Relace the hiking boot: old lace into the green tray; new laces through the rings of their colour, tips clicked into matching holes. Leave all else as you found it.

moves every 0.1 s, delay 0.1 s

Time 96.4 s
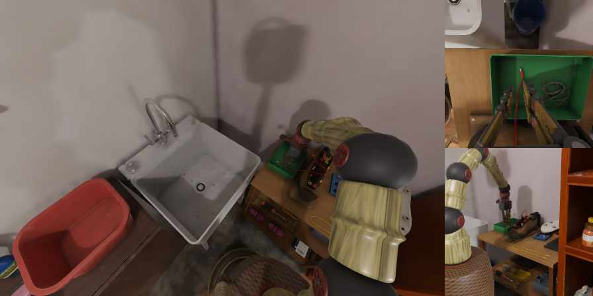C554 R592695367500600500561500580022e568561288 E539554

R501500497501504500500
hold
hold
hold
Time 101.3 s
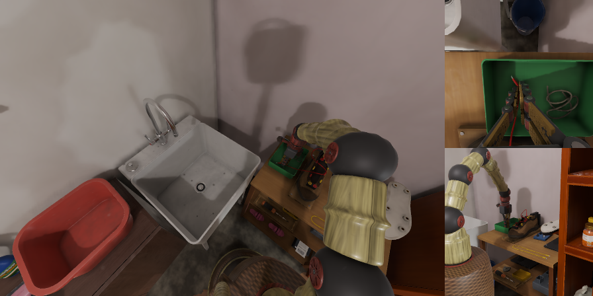C554 R592703372500600500559500581002e569566293 E539554

R500487498
R500476498500498500500
R500470498500494500500
R500470499500484500500
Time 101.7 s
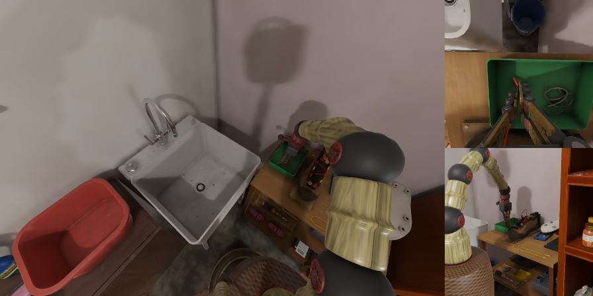C554 R591698371500600500558500581002e568564291 E539554

R499475498500473500500
R498480498500462500500
R498485498500454500500
R498488498500451500500
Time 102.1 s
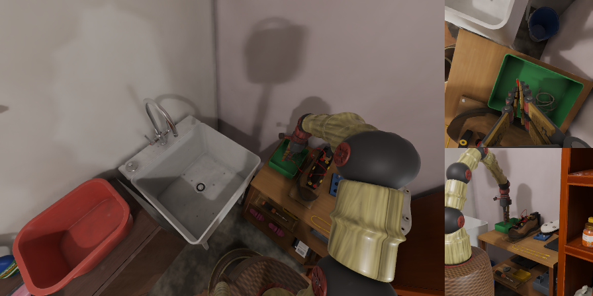C554 R591688371500600500518500598002e567559287 E539554

R498487498500450499500
R498486498500450499500
R498487497500450500500
R499488496499450501500
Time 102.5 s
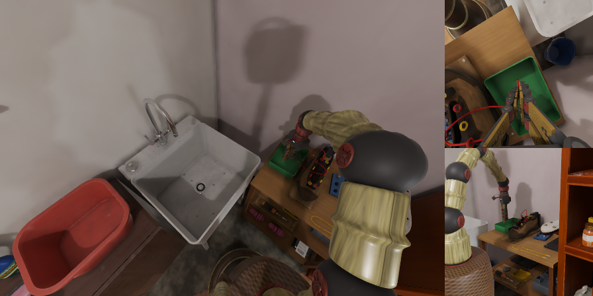C554 R590683371500600501449500586002e566556285 E539554

R501489494499450501500
R505490489497451501500
R509492483495452501500
R513493479493453501500
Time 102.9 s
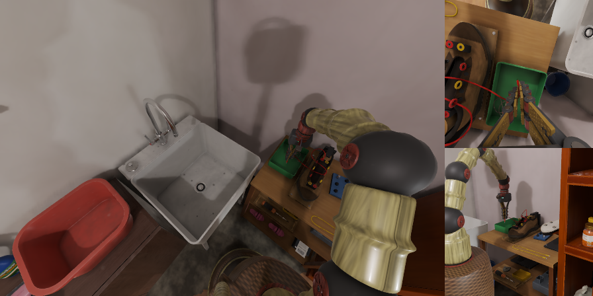C554 R591680369499600498408500540002e566555284 E539554

R514494477493454500500
R514495477493455499500
R513496477493458498500
R512499478495464497500
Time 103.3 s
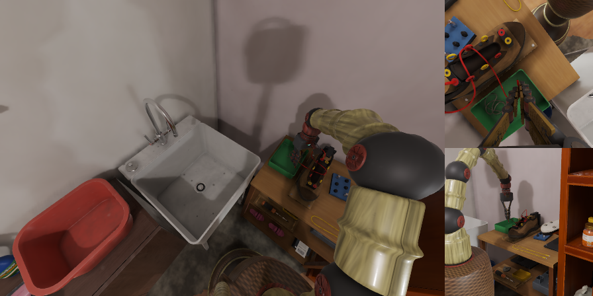C554 R597678359504599488405500467002e567553282 E539554

R511501481497472498500
R508501486499482499500
R506500492499490499500
R503500496
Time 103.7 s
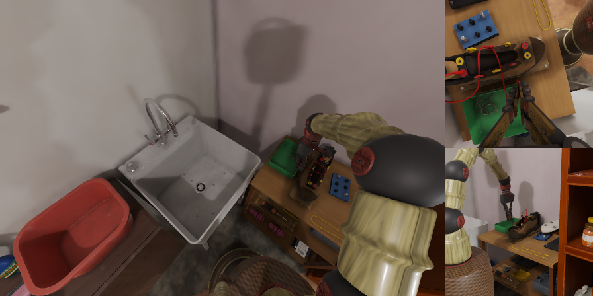C554 R601678353510599487423500436002e567551279 E539554

hold
hold
R500497498501500500500
hold
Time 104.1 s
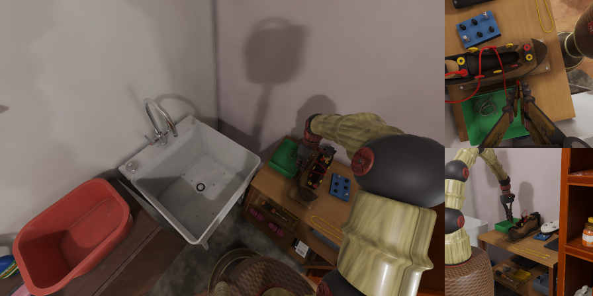C554 R601679352511598487424500435002e567551279 E539554

R500498498
hold
hold
hold
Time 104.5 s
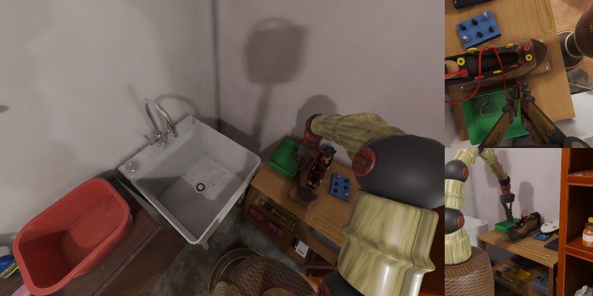C554 R601679352511599487424500435002e566551278 E539554

hold
hold
R495498497502510501500
R489497496504522503500
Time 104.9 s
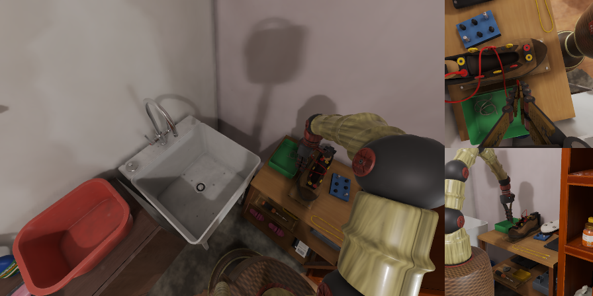C554 R601679352511599487424500435002e566551278 E539554

R482496494506536504500
R477496492508545504500
R474499490508550502500
R473502491507552501500
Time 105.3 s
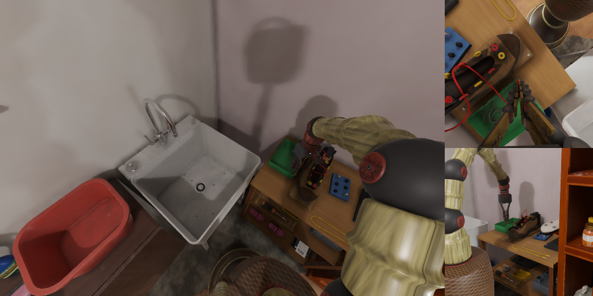C554 R594678350503600492403501476002e565548274 E539554

R472508491504553501500
R473512491502554501500
R473513490501554500500
R473513490501554500500
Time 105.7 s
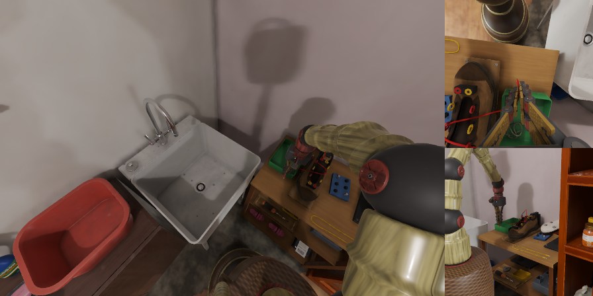C554 R582683347499600499418500557002e562546270 E539554

R473512490501553500500
R475514490501550500500
R483517492501537500500
R492519496500523500500
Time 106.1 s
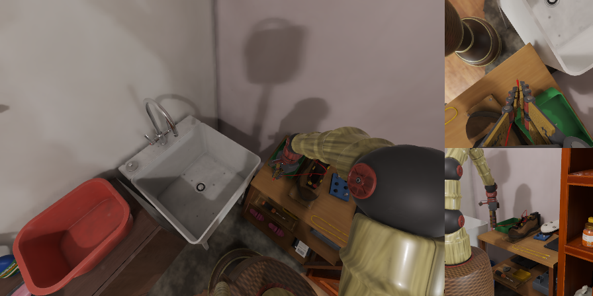C554 R571689343500600500477500597002e557546270 E539554

R502518498500511500500
R508515500
R511511500
R512508499
